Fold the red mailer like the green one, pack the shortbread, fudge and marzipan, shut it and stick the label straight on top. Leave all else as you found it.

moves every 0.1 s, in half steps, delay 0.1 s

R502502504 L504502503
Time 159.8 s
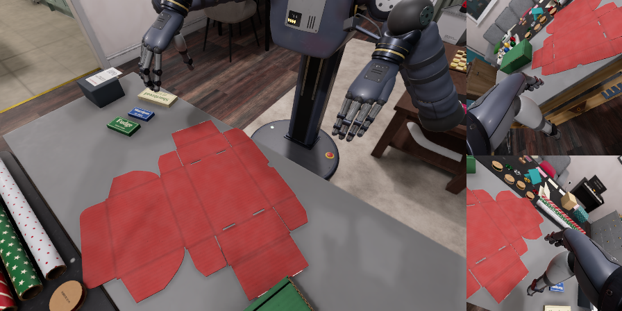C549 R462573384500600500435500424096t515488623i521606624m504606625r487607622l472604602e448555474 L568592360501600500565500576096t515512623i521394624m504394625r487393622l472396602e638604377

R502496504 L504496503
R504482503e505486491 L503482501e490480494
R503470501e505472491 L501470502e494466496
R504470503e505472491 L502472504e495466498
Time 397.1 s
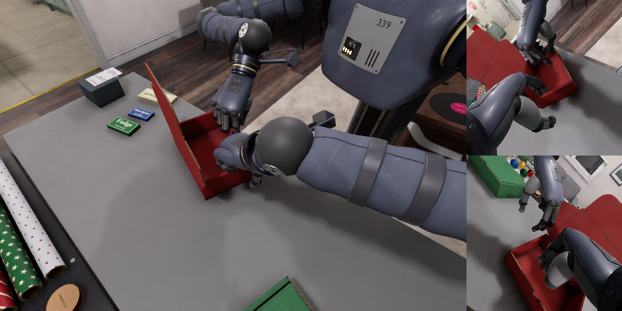C549 R499597356496599490455489411000t521544580i517548624m506544574r490540566l478538560e484566458 L507597323496600509556509418052t515487624i524420626m506419625r490459565l479461559e594545264

R494494499516472495500 L567492418519492508500
R496496500508484498500 L564492419517490507500
R502498501 L560492426515492506500
R504502502500500500500 L538496455510496503500
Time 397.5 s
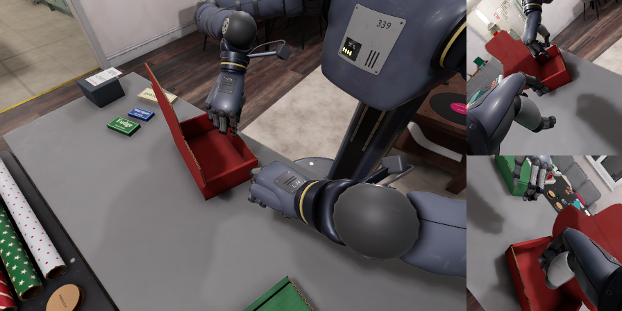C549 R498596356499600497467497406000t521544580i517548624m506544574r490540566l478538560e483563458 L521595305490597521560523424052t515487624i524420626m506419625r490460566l479461560e618549261

L514500487
L499502502
hold
hold
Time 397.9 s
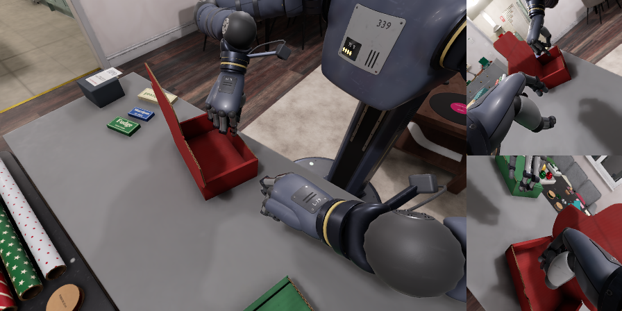C549 R498596356499600497467497406000t521544580i517548624m506544574r490540566l478538560e483563458 L522594303489597523561524424052t515487624i524420626m506419625r490460566l479461560e620549261

hold
L506502501
R504502502
L504500502
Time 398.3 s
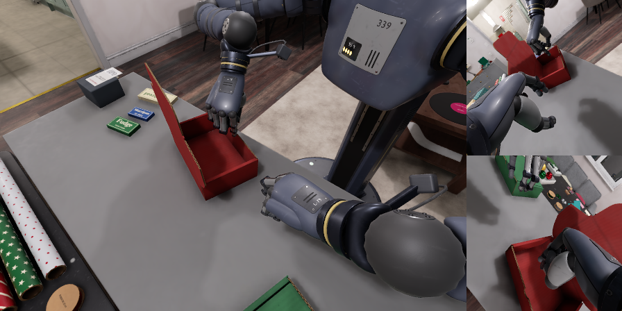C549 R498596356499600497467497406000t521544580i517548624m506544574r490540566l478538560e483563458 L522595303489597523561524424052t515487624i524420626m506419625r490460566l479461560e620549261

hold
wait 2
Rt500500502i500503501m500500501
Rt499499515i499518504m499501512
Rt497483537i501535504m499510532 L504502502
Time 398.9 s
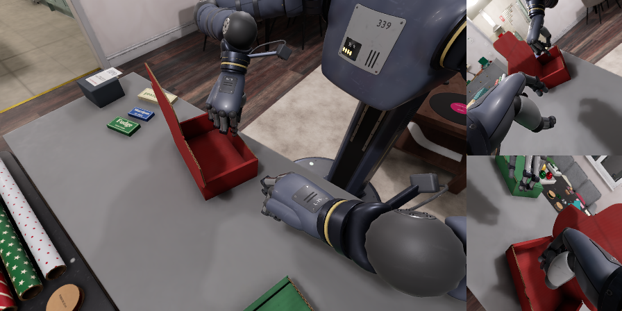C549 R498596356499600497467497406000t521544582i517549625m506544575r490540566l478538560e483563458 L522594303489597523561524424052t515487624i524420626m506419625r490460566l479461560e620549261

Rt495455541i503547500m499538546l501500500
Rt496449526i505538497m501559536
Rt497462506i503525496m501551517l501501500
Rt499482498i504514497m501525502
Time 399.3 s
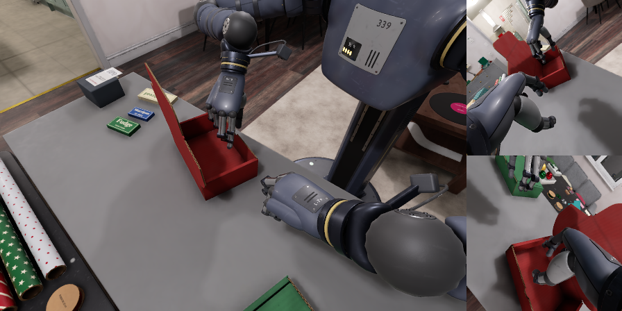C549 R498596356499600497467497406078t516499625i520595627m505590625r490540566l478538560e483563458 L522594303489597523561524424052t515487624i524420626m506419625r490460566l479461560e621549261

Rm501509499
Rt500497499
hold
B500500502
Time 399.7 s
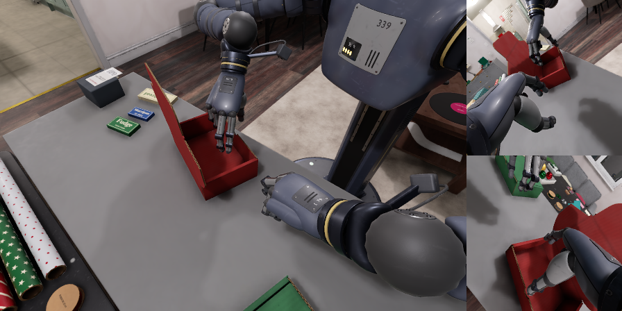C549 R498596356499600497467497406096t515489623i523606624m507606625r490540566l478539560e483563458 L522594303490597523561524424052t515487624i524420626m506419625r490460566l479461560e621549261

B499500509
B498500520
L504500500 B496500531
R505500499 B495500540
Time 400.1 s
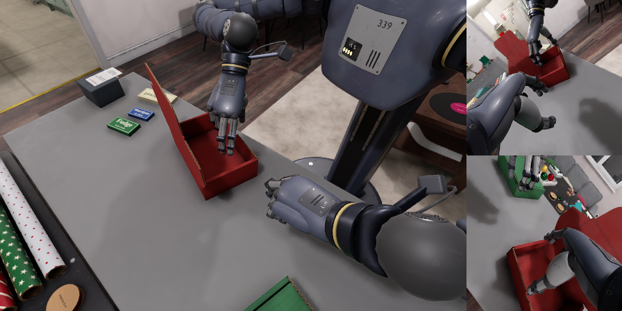C549 R500596353499600497471497404096t515488623i524606624m507606625r490540566l478539560e481563452 L527594301489597522564524427052t515487624i524420626m506419625r490460566l479461560e629549263

B495500549
R504500501 L504500501 B494500556
B493500563
L504502501499498502500 B492500569
